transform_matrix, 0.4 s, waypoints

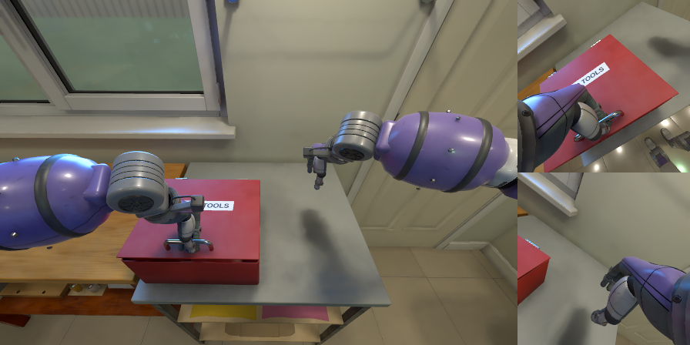R 491 -159 1062, 0 0 -100, 100 0 0, 50, tips 15 14 125, 21 79 125, 4 79 126, -13 79 122. L 302 147 1024, -40 -4 -91, -92 2 40, 0, tips 15 -42 123, 22 -49 125, 4 -46 124, -13 -47 122. Base. Head 0 42. Camera 85 0 1442, 74 0 -67, 0 -100 0
right matrix: -0.005 1.000 0.001 0.491 1.000 0.005 0.001 -0.159 0.001 0.001 -1.000 1.062; gripper: 0.050; thumb: 0.015 0.014 0.125; index: 0.021 0.079 0.125; middle: 0.004 0.079 0.126; ring: -0.013 0.079 0.122
left matrix: -0.007 -0.916 -0.402 0.302 -0.999 0.024 -0.039 0.147 0.045 0.401 -0.915 1.024; gripper: 0.000; thumb: 0.015 -0.042 0.123; index: 0.022 -0.049 0.125; middle: 0.004 -0.046 0.124; ring: -0.013 -0.047 0.122
base: 0.000 0.000 0.000
head: -0.001 0.731

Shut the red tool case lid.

right ring: -0.013 0.080 0.122
left matrix: -0.008 -0.914 -0.406 0.300 -0.999 0.026 -0.038 0.147 0.045 0.406 -0.913 1.015; thumb: 0.019 -0.063 0.113; index: 0.019 -0.032 0.117; middle: 0.005 -0.042 0.121
